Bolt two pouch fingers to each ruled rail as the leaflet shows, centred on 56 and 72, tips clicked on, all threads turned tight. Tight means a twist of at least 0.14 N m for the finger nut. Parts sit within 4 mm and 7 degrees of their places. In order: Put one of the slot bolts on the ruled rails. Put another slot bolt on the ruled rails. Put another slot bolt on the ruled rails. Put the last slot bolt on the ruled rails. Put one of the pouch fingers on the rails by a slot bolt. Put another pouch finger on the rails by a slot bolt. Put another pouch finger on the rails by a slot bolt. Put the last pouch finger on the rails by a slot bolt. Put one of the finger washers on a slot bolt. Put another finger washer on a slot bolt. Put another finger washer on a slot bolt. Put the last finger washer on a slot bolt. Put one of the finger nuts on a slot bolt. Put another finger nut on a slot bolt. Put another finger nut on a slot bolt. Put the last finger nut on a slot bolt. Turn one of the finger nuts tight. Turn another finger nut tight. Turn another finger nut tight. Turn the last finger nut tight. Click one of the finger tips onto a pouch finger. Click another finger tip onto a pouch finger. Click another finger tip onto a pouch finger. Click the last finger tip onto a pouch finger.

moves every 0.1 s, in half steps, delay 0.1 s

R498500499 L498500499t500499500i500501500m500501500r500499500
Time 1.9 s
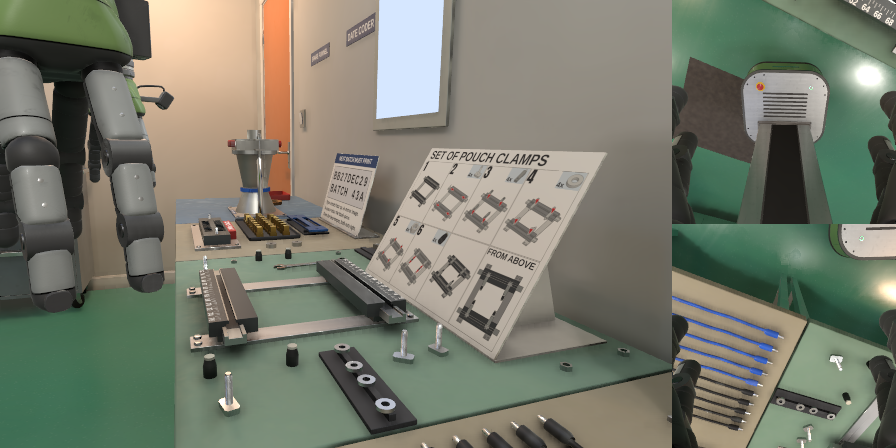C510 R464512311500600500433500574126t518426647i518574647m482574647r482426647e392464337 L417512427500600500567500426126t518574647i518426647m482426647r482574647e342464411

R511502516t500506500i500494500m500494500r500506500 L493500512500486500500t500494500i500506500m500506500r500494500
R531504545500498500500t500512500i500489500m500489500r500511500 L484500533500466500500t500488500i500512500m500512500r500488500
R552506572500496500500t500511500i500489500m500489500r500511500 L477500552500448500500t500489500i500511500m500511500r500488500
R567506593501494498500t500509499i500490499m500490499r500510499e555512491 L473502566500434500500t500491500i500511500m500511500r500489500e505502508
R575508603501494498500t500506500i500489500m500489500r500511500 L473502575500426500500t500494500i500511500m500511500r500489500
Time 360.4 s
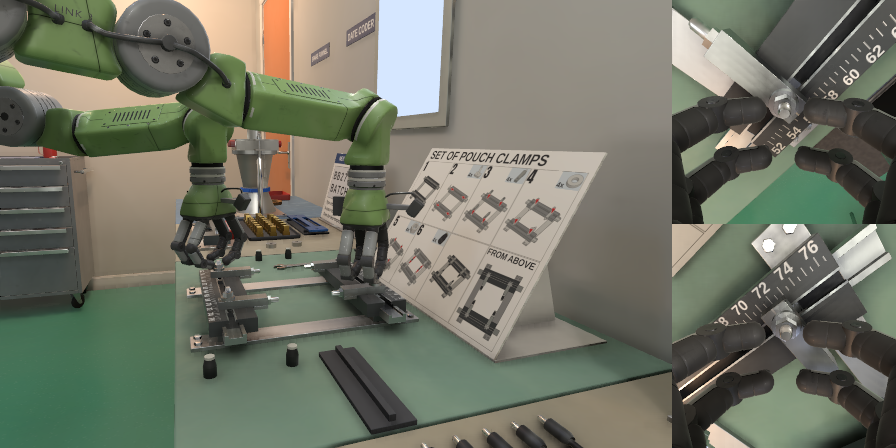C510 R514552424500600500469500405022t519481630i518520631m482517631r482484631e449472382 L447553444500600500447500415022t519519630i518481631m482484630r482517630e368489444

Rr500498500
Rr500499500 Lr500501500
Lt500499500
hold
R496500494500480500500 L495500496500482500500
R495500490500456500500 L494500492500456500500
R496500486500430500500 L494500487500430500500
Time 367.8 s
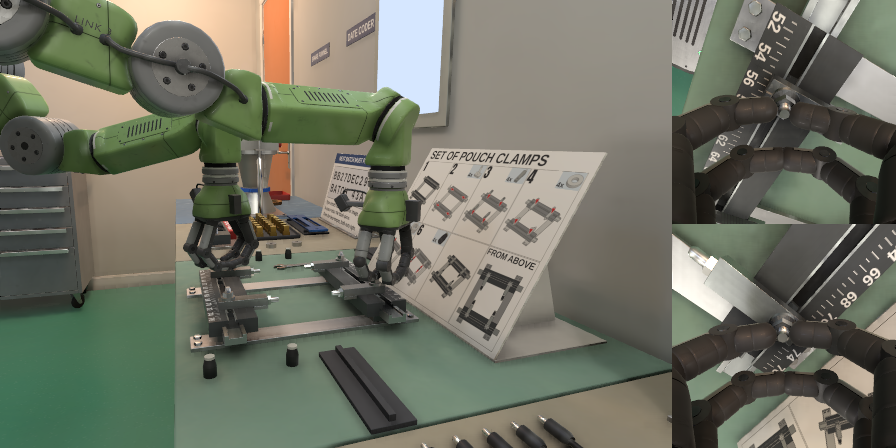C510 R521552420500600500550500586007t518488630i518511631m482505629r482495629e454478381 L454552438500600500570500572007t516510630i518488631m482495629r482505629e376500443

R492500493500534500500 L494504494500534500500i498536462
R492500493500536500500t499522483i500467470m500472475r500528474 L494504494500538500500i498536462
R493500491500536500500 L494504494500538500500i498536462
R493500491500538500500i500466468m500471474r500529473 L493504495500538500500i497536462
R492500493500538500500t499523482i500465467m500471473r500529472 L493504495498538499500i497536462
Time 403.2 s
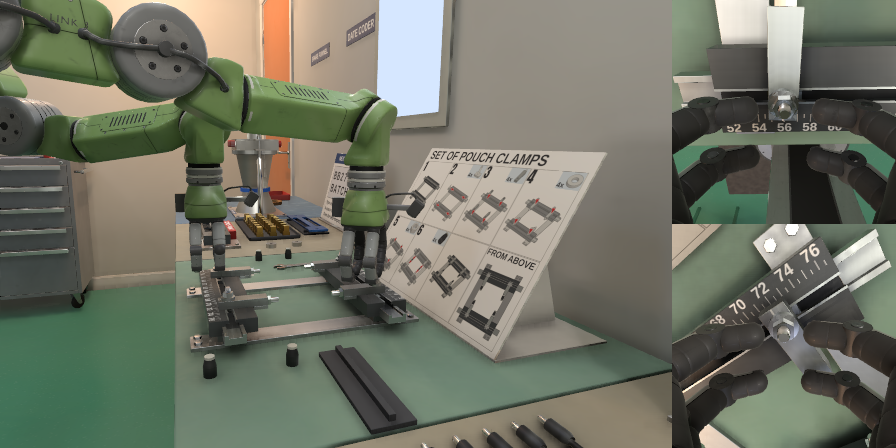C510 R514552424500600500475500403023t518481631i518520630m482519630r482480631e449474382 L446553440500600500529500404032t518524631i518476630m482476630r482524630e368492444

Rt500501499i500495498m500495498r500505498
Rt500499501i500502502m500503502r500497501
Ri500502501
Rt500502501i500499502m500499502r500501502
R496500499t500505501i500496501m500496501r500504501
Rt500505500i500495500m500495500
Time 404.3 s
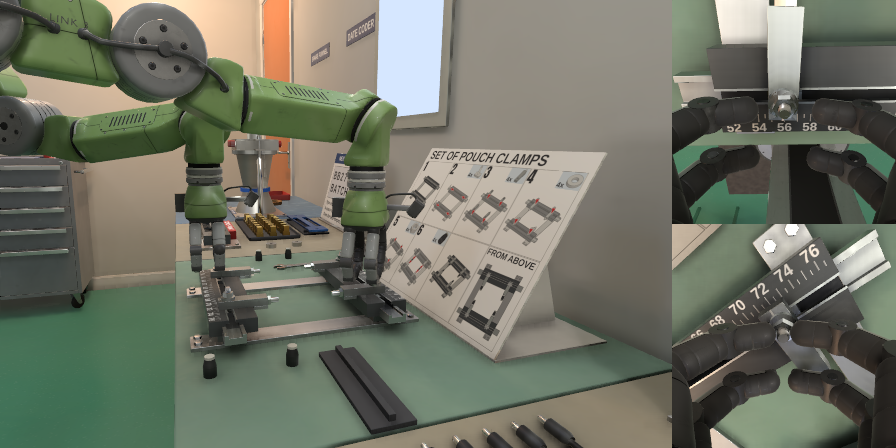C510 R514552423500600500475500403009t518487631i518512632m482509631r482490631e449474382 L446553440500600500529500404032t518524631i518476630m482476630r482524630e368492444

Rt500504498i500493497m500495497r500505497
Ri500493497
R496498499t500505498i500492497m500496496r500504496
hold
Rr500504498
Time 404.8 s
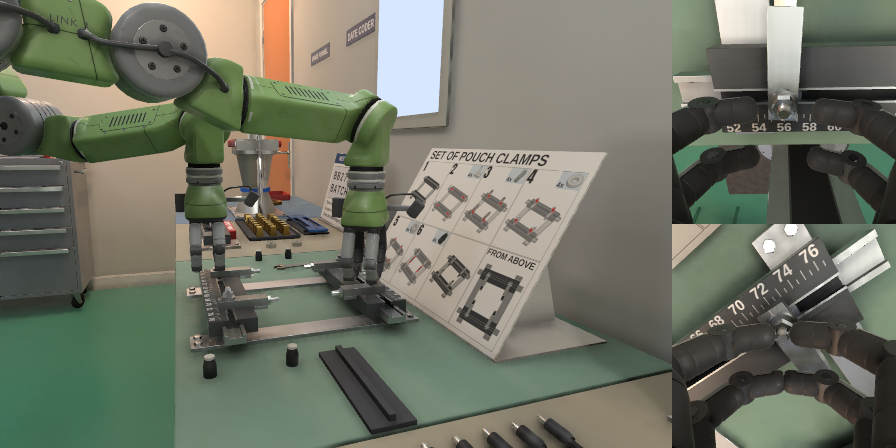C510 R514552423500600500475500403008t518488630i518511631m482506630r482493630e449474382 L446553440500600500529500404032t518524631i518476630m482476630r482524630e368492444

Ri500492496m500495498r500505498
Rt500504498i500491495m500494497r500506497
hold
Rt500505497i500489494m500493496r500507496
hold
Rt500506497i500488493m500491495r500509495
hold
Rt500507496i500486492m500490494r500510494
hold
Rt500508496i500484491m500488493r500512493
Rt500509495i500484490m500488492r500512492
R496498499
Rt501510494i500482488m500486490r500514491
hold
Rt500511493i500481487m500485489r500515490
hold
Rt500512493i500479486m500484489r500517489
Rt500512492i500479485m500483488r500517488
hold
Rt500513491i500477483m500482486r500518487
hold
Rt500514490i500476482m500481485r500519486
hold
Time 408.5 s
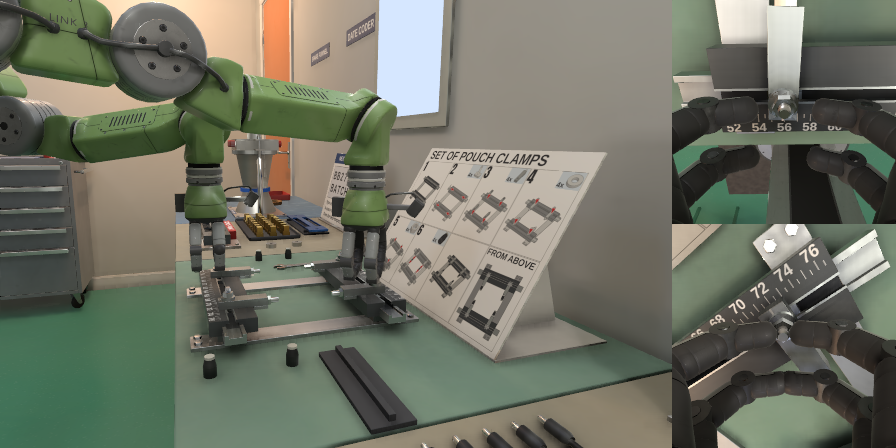C510 R514552423500600500475500403007t518489630i518512631m482505629r482495629e448474382 L446553440500600500529500404032t518524631i518476630m482476630r482524630e368492444

Rt501521484i500467470m500472475
Ri500467469m500472474r500528475
Rt501522483i500466468m500471473r500528474
Rt500512492i500479486m500483488r500517488
Rt499501499i500499500m500499500r500501500
Rt499499500i500501500m500501500r500499500
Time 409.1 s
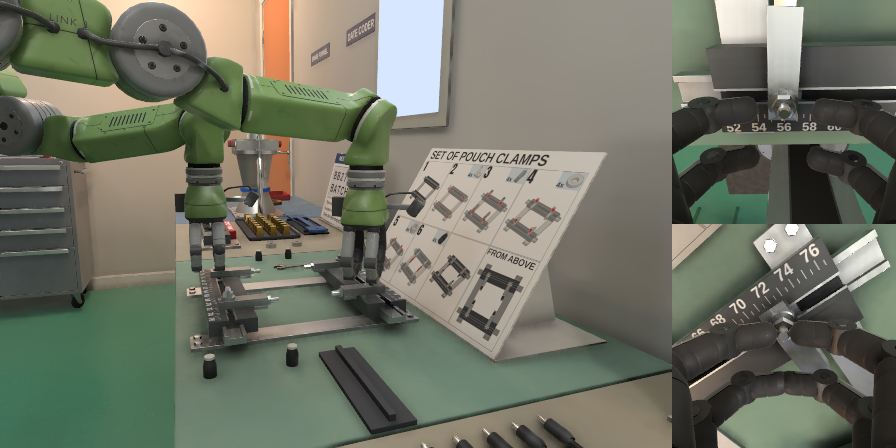C510 R513552423500600500475500403007t519489631i518512632m482505629r482495629e448474382 L446553440500600500529500404032t518524631i518476630m482476630r482524630e368492444

Rt499498500i500502500m500501500
Rt500496500i500503500m500501499r500499499
Rt500496500i500503500m500502499r500498499
Rt500491500i500509499m500512500r500489500
Rt500488501i500511499m500516501r500484501
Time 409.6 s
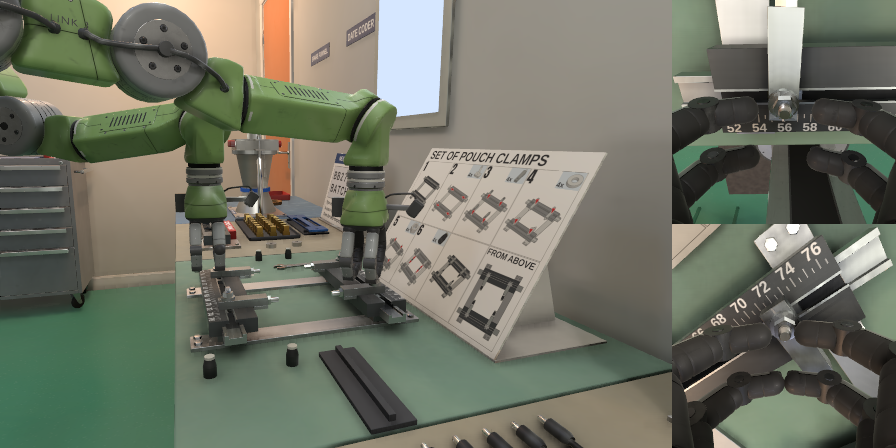C510 R513552424500600500475500403015t518484631i518515631m482508629r482492629e448474382 L446553440500600500529500404032t518524631i518476630m482476630r482524630e368492444

Rt501492501i500508500m500514501
Rt501498500i500504500r500492501
R496498499
Rt500501499
hold
hold
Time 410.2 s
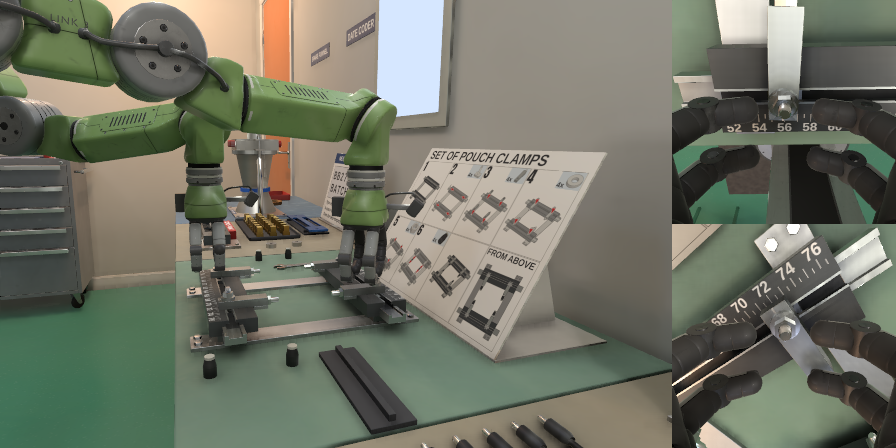C510 R513552424500600500475500403032t519476631i518524631m482523630r482477630e448474382 L446553440500600500529500404032t518524631i518476630m482476630r482524630e368492444

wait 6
Rt500505500i500495500m500495500r500505500
R497500497
Rt500500501i500499500m500499500r500501500
Rt500505498i500491496m500492496r500508496
Rt500499500i500498500m500499500r500501500
Rt500502499i500494498m500495499r500505499
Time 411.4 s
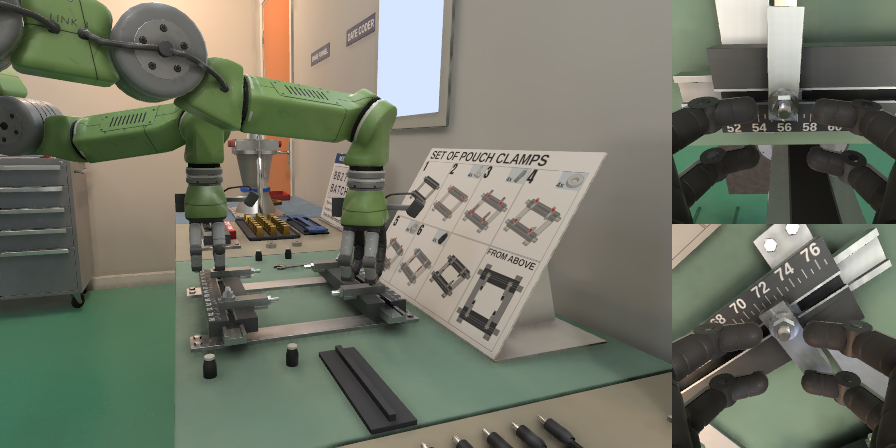C510 R513552424500600500475500403020t518481630i518517629m482517629r482483629e448474382 L446553440500600500529500404032t518524631i518476630m482476630r482524630e368492444

Rt500508496i500487494m500487495r500513495
Rt500501500i500502501m500502501r500498501
R497500497500494500500t500498502
R496500494502472501500i500509504
R495500490500446500500i500504502
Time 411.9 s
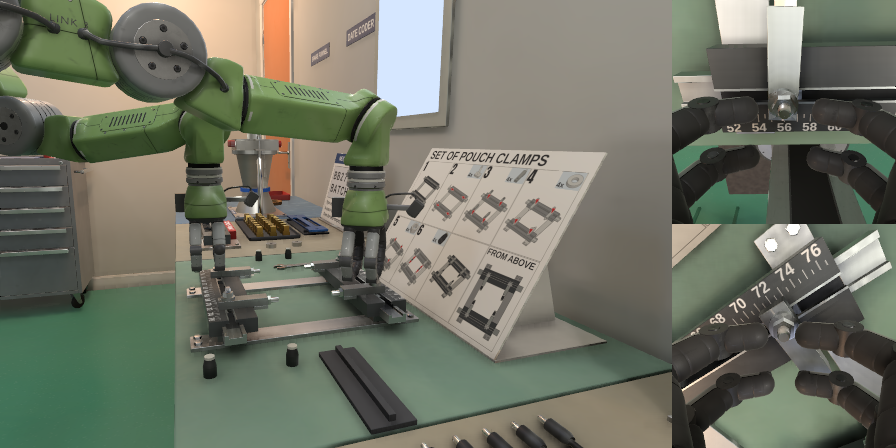C510 R513552423500600500479500402018t518482630i518516630m482516630r482484629e448474382 L446553440500600500529500404032t518524631i518476630m482476630r482524630e368492444

R496500486500418500500
R500500483500400500500
R502500482500392500500
R506498483500388500500
R509500486500388500500
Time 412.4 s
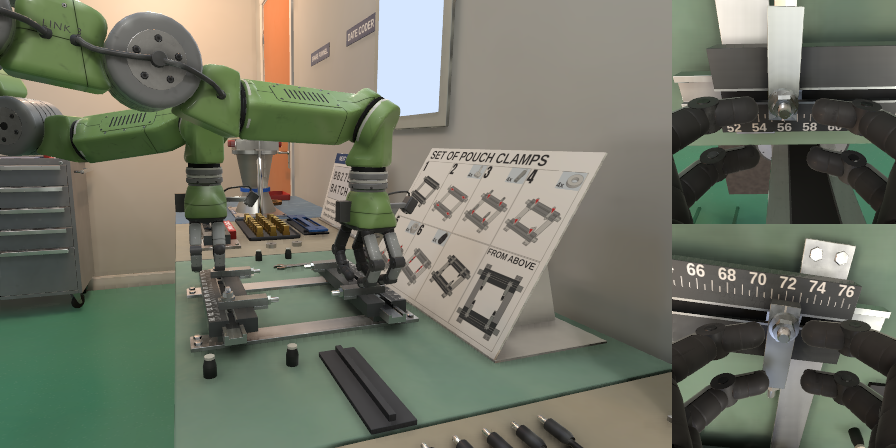C510 R514552420500600500548500412022t518481631i518519631m482519630r482482630e448477380 L446553440500600500529500404032t518524631i518476630m482476630r482524630e368492444

R510500489500388500500
R512500491500390500500
R513498494501392498500
R511498498501406498500
R507500498500428500500
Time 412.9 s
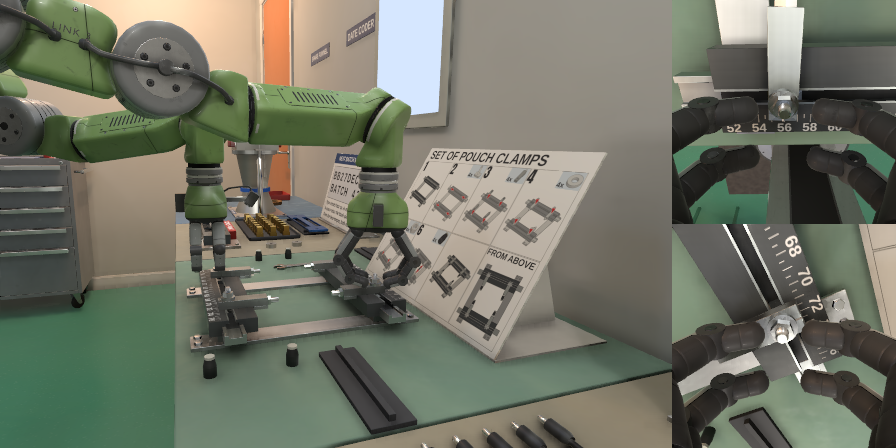C510 R518552418500600500600500493022t518481631i518519631m482519630r482481630e450479379 L446553440500600500529500404032t518524631i518476630m482476630r482524630e368492444

R503500499500460500500
R498500499500484500500
hold
hold
Rt500505500i500497500m500498501r500502501
Rt500507500i500494500m500496501r500504501
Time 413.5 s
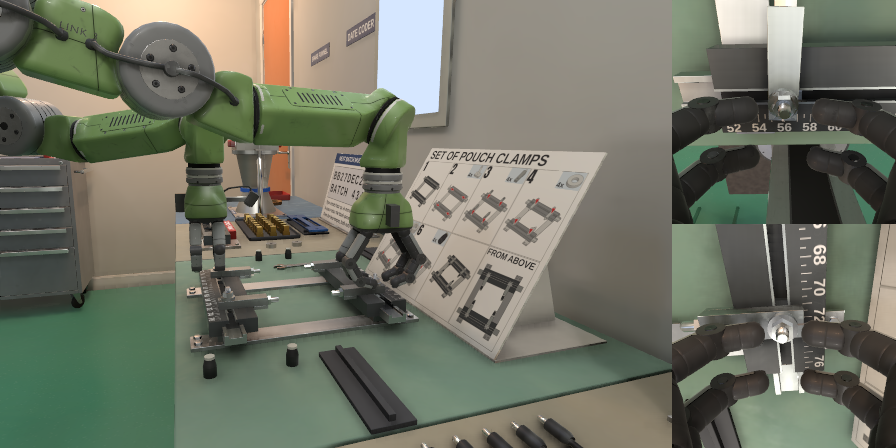C510 R519553418500600500596500527022t518481631i518519631m482519630r482481630e451479380 L446553440500600500529500404032t518524631i518476630m482476630r482524630e368492444

Rm500495500r500505500
Rt500504500i500494500m500495500r500505500
Rt500498500i500494500m500495500r500505500
Ri500497500m500495500r500505500
R494500498i500500499m500495500r500505500
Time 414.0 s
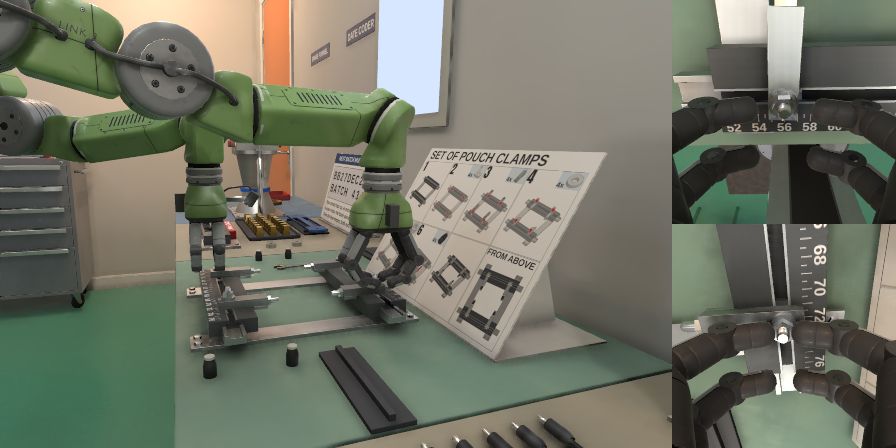C510 R519552418500600500596500527009t519487631i518512632m482513631r482487631e451479380 L446553440500600500529500404032t518524631i518476630m482476630r482524630e368492444

R494500498m500495500r500505500
Rm500495500r500505500
Rt500506497i500491496m500493496r500507496
Rt500516490i500476484m500480484r500520484
Rt500519486i500471477m500475477r500525477
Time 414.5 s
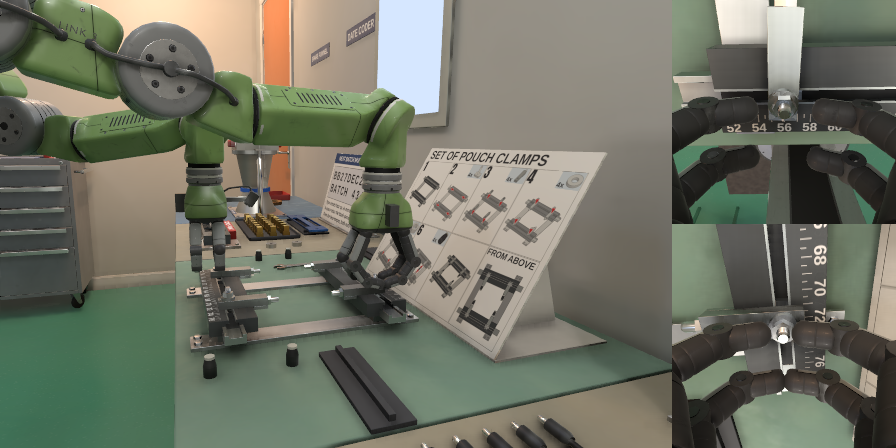C510 R519553418500600500596500527012t518485631i518513631m482507631r482493631e451479380 L446553440500600500529500404032t518524631i518476630m482476630r482524630e368492444

Rt500517488i500473479m500477480r500523480
Rt500519488i500471478m500476480r500524480
Rt500519487i500470477m500475480
Ri500470476r500525480
Rt500519486i500469474m500474479r500526479
Rt499520485i500468473m500474477r500526478
hold
R496500499t499521484i500468472m500473476r500527476
Ri500467471m500472475
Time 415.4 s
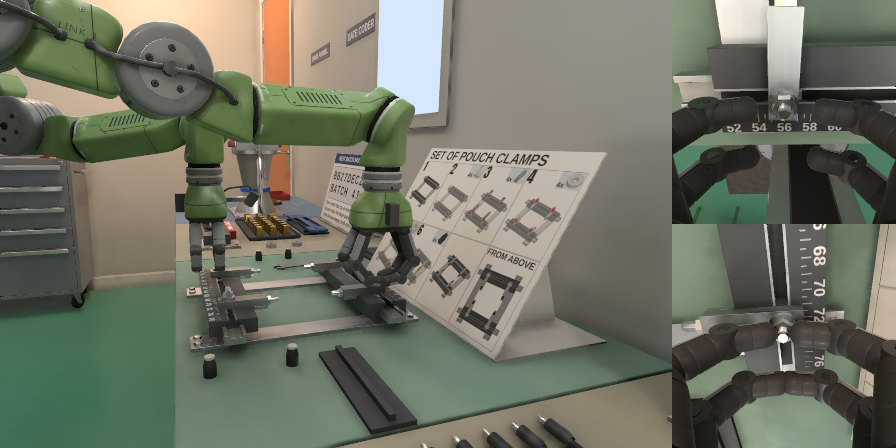C510 R519552418500600500596500527007t518488630i518512631m482505629r482495629e451479380 L446553440500600500529500404032t518524631i518476630m482476630r482524630e368492444

Rt501522483i500467470m500472474r500528475
hold
Rt501523482i500466469m500471473r500529473
Rt501523481i500465467m500470472
Rm500470471r500530471
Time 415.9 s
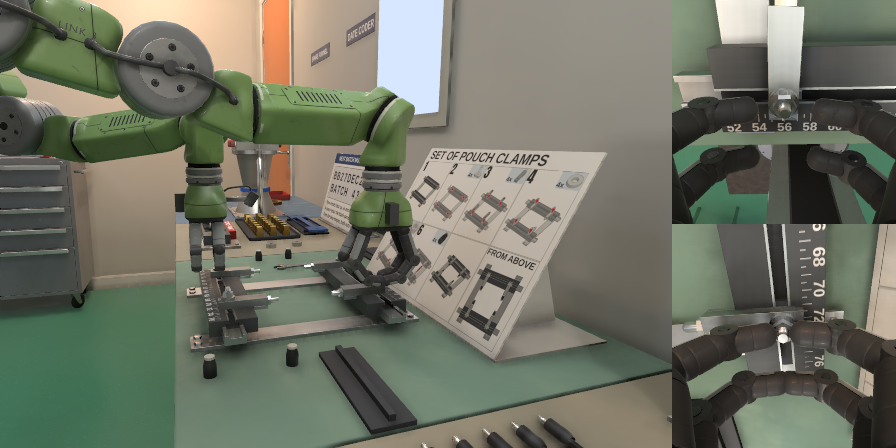C510 R519552418500600500596500527007t518488631i518512631m482505629r482495629e451479380 L446553440500600500529500404032t518524631i518476630m482476630r482524630e368492444

hold
Rt499524480i500464466m500469470r500531470
hold
R495500496500502500500t499525479i500464464m500468468r500531469
R495502496500510500500t500526478i500464463r500532468
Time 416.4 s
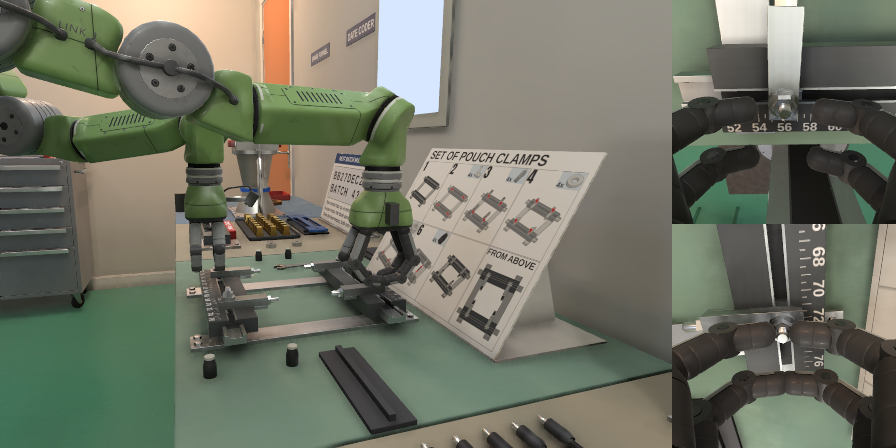C510 R519552418500600500596500527007t518488631i518511631m482505629r482495629e451479380 L446553440500600500529500404032t518524631i518476630m482476630r482524630e368492444

R493502495500518500500
R491502495500528500500
R491502495500534500500i500463461m500468467
R491504497500538500500
R489504496498540499500
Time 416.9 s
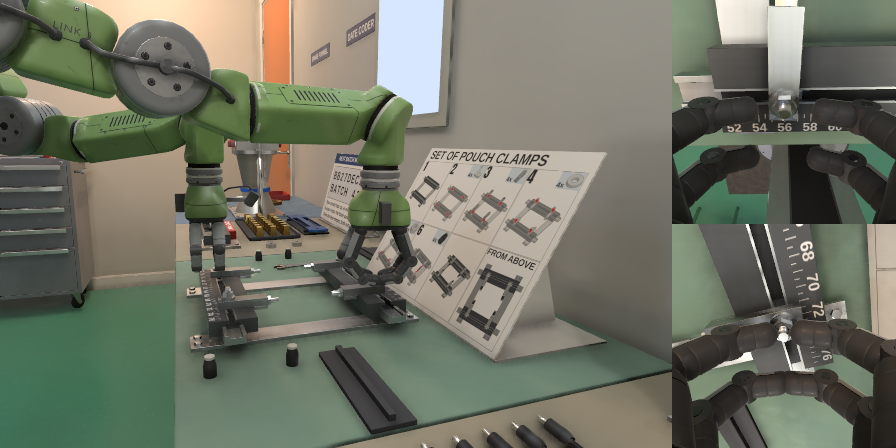C510 R518552418500600501600500507007t518489632i518512632m482505629r482495629e450479379 L446553440500600500529500404032t518524631i518476630m482476630r482524630e368492444

R489504496498540499500
R489504496499540502500t501525475
R489504496499540502500
R489504496500540500500
R489504496498534499500
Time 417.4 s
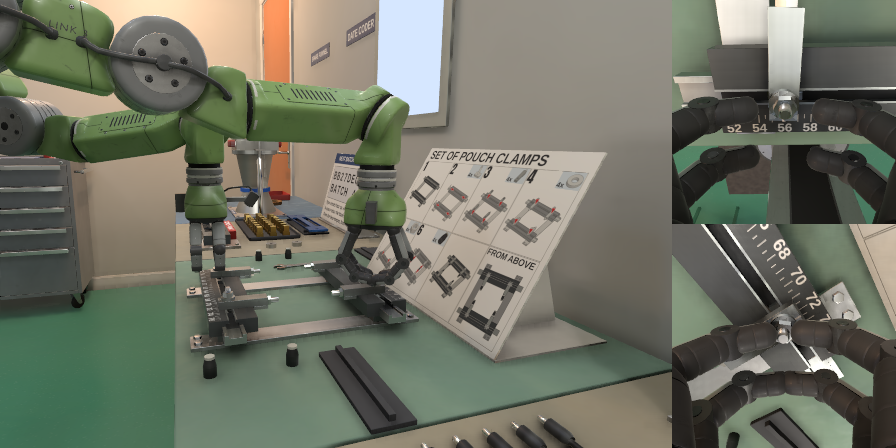C510 R517552419500600501597500474008t517488632i518512632m482505629r482495629e449478379 L446553440500600500529500404032t518524631i518476630m482476630r482524630e368492444

R489504496499526502500
R491504497499516502500
hold
hold
R496498499500500500500
hold
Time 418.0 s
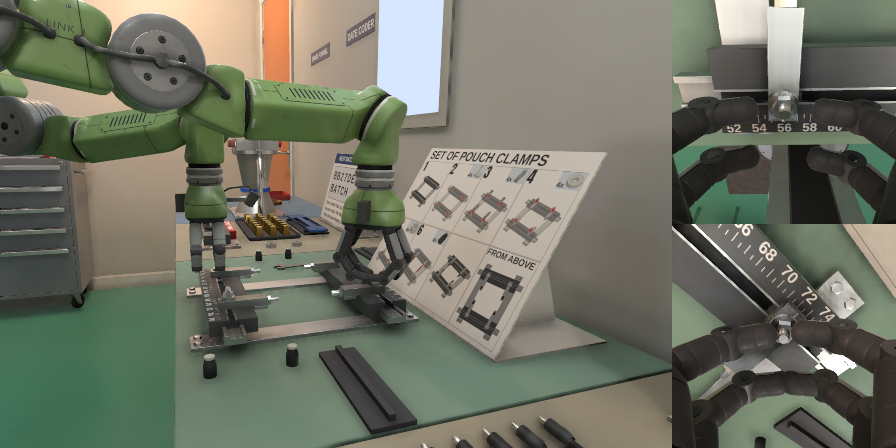C510 R516552419500600501591500459008t517489632i518512632m482505629r482495629e449477379 L446553440500600500529500404032t518524631i518476630m482476630r482524630e368492444

hold
hold
R496498499500500500500
hold
Rr500531468
Rm500469467r500530468
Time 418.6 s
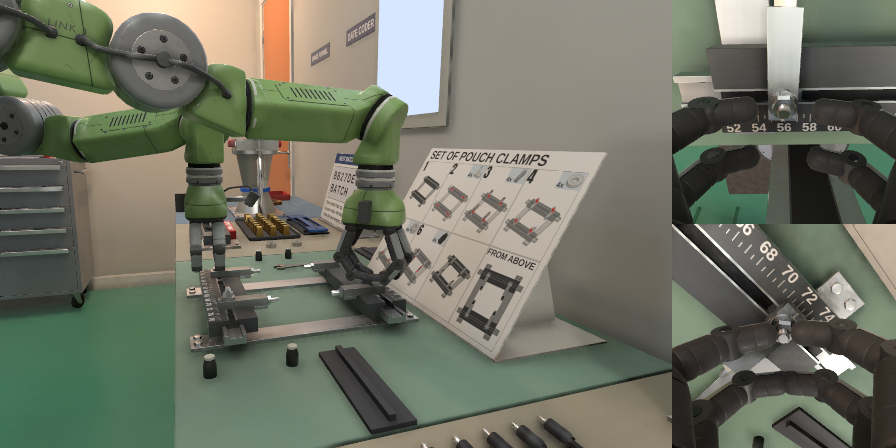C510 R516551419499600500592501461008t517489632i518512633m482505629r482495629e449477379 L446553440500600500529500404032t518524631i518476630m482476630r482524630e368492444

Rt501525476i500463463m500471469r500529470
R494500498t501514490i500478485m500484488r500515488
R493504495500504500500t500499500i500499500m500502500r500498500
R491504495i500501500m500504500r500496500
R491506495t500498499i500502500m500505500r500495500
Rt500497500i500502500m500504500r500496500
Rt500496500i500503500m500504500r500496500
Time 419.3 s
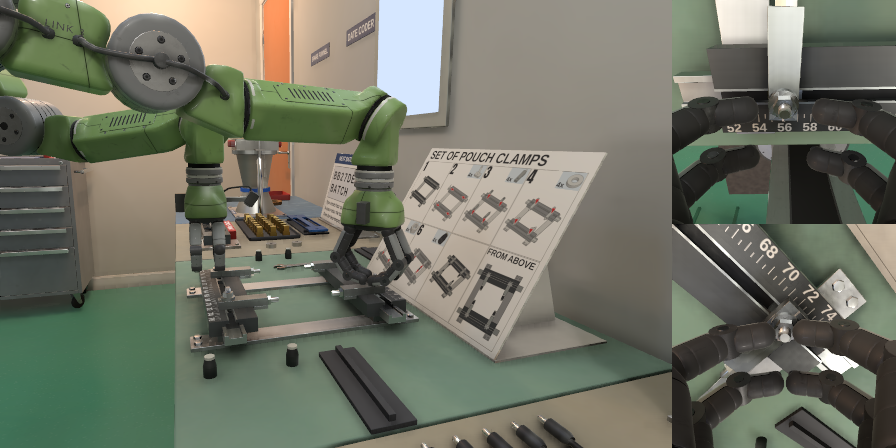C510 R516552419500600501591501459010t518488632i518513633m482509629r482492629e449477379 L446553440500600500529500404032t518524631i518476630m482476630r482524630e368492444

Rt500494499i500508499m500509501r500491501
Rt500490499i500514498m500514501r500486501
Ri500511498r500487501
Ri500504499
Rt501499500i500499500
